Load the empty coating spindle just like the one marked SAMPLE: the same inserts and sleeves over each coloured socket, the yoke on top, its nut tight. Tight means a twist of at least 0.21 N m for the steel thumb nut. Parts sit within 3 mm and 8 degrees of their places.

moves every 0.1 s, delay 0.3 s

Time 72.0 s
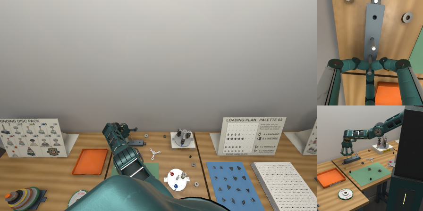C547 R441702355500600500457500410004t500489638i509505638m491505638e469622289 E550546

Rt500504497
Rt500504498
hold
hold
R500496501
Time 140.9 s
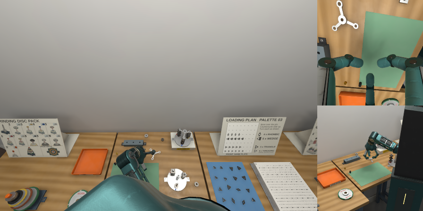C547 R469697312501600500464500407034t500475637i522513636m478513636e501653245 E550546

R462512520501482501500
R462513519500482501500
R462514519500481501500
R463516519501481501500
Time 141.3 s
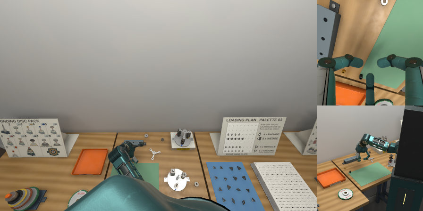C547 R452701321501600500491500400034t500475637i522513636m478513636e493650253 E550546

R464517519501482501500
R467520517501482501500
R472522514500484501500
R483520508500488501500
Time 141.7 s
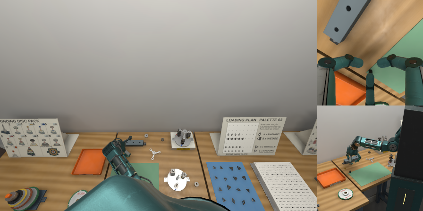C547 R436708330501600500519499402034t500475637i522513636m478513636e483644263 E550546

R493515504501493501500
R499509501501497501500
hold
hold
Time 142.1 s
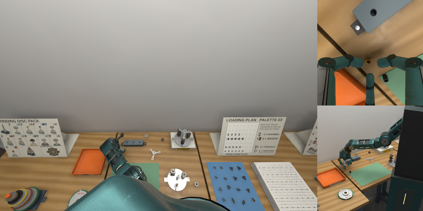C547 R424716336501600499541499409034t500475637i522513636m478513636e473635274 E550546

R500507500t500503500i498499500m502499500
R500513501t500505500i496498500m504498500
R500511501t500505500i496498500m504498500
R500505500t500504500i496498500m504498500
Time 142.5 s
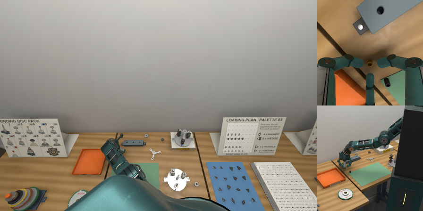C547 R424718336500600500544500410034t500475637i522513636m478513636e472634275 E550546

Rt500503500i496498500m504498500
R501500499t500503500i496498500m504498500
Rt500504500i496498500m504498500
Rt500504500i496498500m504498500
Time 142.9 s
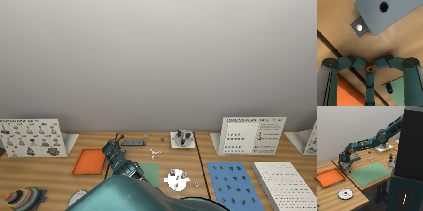C547 R424722336500600500544500410024t500481637i518510636m482510636e470631278 E550546

Rt500504500i496498500m504498500
Rt500504500i496497500m504498500
Rt500500499i499500500m501500500
Rt500501498i497498497m503498497
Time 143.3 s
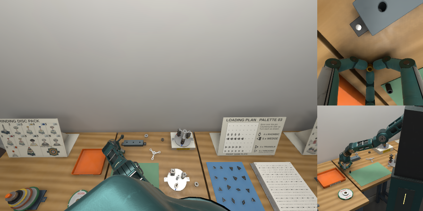C547 R424722336500600500544500410014t500485637i513508636m487508636e470631278 E550546

Rt500503496i495497495m505497495
Rt500505497i493496495m507496495
Ri494497496m506497496
Rt500504498
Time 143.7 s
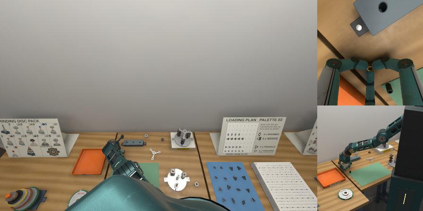C547 R424722336500600500544500410011t500486636i512507637m488507637e470631278 E550546

hold
hold
R500496500
R501491500500501500500
R506485497500505500500
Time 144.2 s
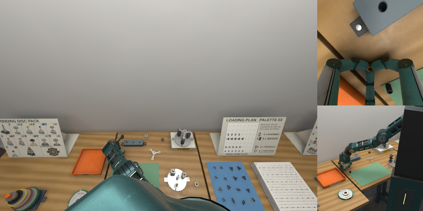C547 R424722336500600500544500410009t500487635i511506636m489506635e470631278 E550546

R513480493500510500500
R524479487500514500500
R533479484500517500500
R537481482500519500500
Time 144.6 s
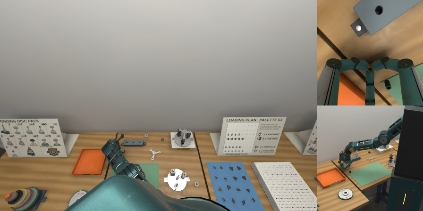C547 R425719336500600500541500409009t500487635i511506636m489506635e473635274 E550546

R538484481499519499500
R539486481499519499500
R539487482499519499500
R539488482500519499500
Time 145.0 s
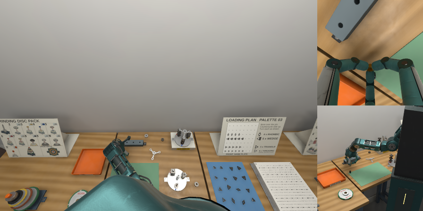C547 R437710329499600501518501402009t500487635i511506636m489506635e484645262 E550546

R540489481500519499500
R540489481499519499500
R540490481499519499500
R539490481500519499500
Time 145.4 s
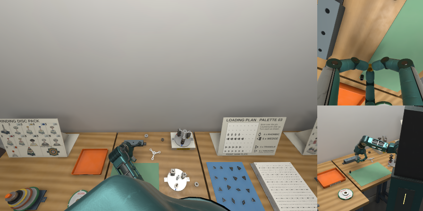C547 R453704321499600501491501400009t500487635i511506636m489506635e494650252 E550546

R540491481500519499500
R540491481499519500500
R540492481499519500500
R539492481500519499500
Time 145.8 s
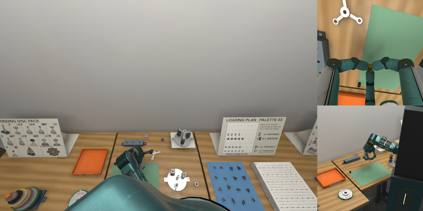C547 R470699312500600501463500407009t500487635i511506636m489506635e502653243 E550546

R539492481500518499500
R540492481499518499500
R540493481499519499500
R539494480500519499500
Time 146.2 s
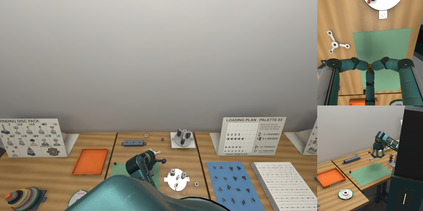C547 R487695303499600501439500421009t500487635i511506636m489506635e509653234 E550546

R539494480500518499500
R540494481500518499500
R540495481499518499500
R537497482499517499500
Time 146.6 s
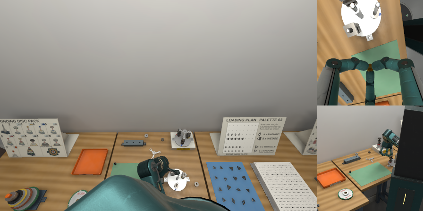C547 R504692294499600500419500441009t500487635i511506636m489506635e512653224 E550546

R532499484500515499500
R522503489500510499500
R512506495500506499500
R505505498
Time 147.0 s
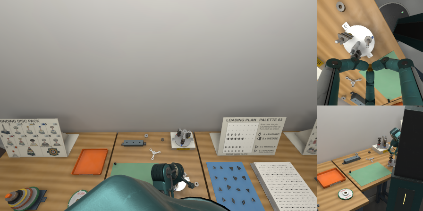C547 R520690286500600500407499464009t500487635i511506636m489506635e510651217 E550546

hold
hold
hold
R500507500
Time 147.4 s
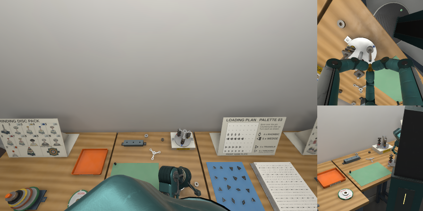C547 R527692282500600500403500474009t500487635i511506636m489506635e507651214 E550546

R500514500
R500515500i495495496m505496497
R500513500
R500514500
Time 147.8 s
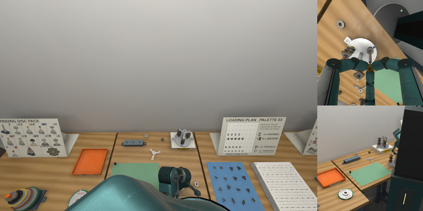C547 R527694282500600500403500474009t500487635i511506636m489506635e508651214 E550546

R500517500
R500523500i495495496m505496497
R500527500i495495496m505496497
R500524500i495495496m505496496
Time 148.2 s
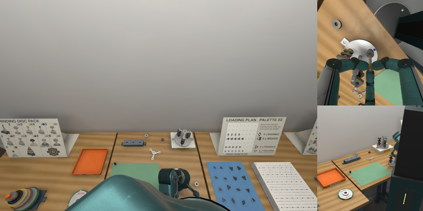C547 R527700282500600500403500474009t500487635i511506636m489506636e507650212 E550546

R500519500i495495496m505496496
R500513500i495495496m505496496
R500508500i495495496m505496496
R500504500i495495496m505496496
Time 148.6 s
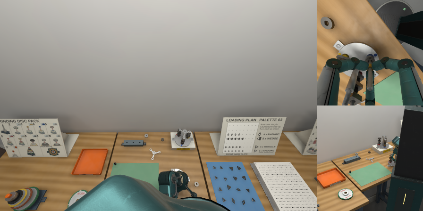C547 R527711282500600500403500474009t500487636i511506636m489506636e507650212 E550546

Ri495495496m505496496
Ri495495496m505496496
Ri495495496m505496496
Rt500503498i496496497m504497497
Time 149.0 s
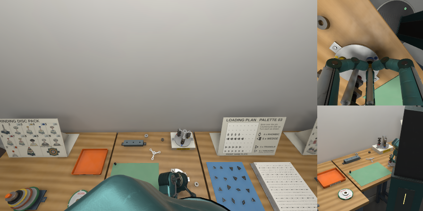C547 R527714282500600500403500474009t500487636i511506636m489506636e507650212 E550546

Rt500501499i499499499m501499499
R500501500t500499500i501500500m499500500
Rt500499500i501501500
Rt500498500i501501500m499501500
Rt500497500i502501500m498501500
R500497500t500494500i505503500m494503500
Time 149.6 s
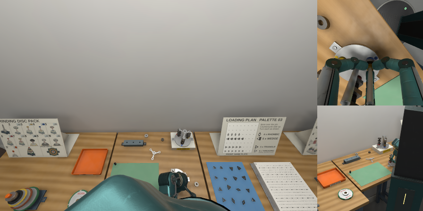C547 R527714282500600500403500474011t500486636i512507636m488507636e507650212 E550546

R500489500t500489501i510506500m490506500
R500480499t500488501i511506500m489506500
R500468499
R502458500
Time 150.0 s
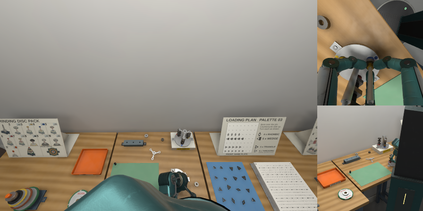C547 R527713282500600500403500474020t500481636i516509636m485509636e507650212 E550546

R510457501500503501500
R521463502499505501500
R535480504499507500500
R545498505500508499500
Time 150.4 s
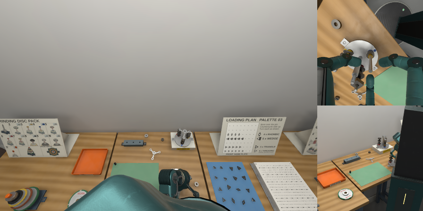C547 R527698282500600501403501474041t500470637i525514636m475514636e507650212 E550546

R547514505500508500500
R545524505500508500500
R537534504500508499500
R529541503500508498500
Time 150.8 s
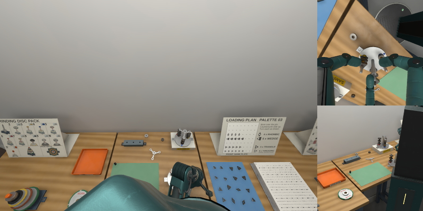C547 R543692283500600500401500485042t500470637i525515636m475514636e503652220 E550546

R518543501500507499500
R510539501500506499500
R504530501500504499500
R502519500500502499500
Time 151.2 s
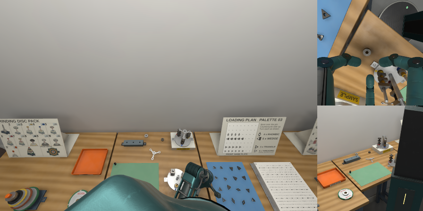C547 R558707284499600500400499497042t500470637i525515636m475514636e504653228 E550546

R500510500
hold
hold
hold
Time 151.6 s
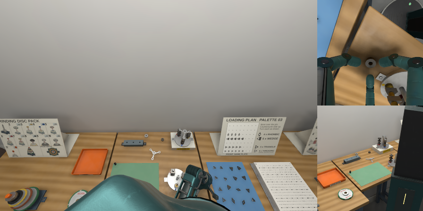C547 R560718284499600499400499502042t500470637i525515636m475514636e505653231 E550546

R500507500t500506499i496498500m504498500
R500513500501501500500
R500510500t500505500
R500504500t500503500i496498500m504498500
Ri496498500m504498500
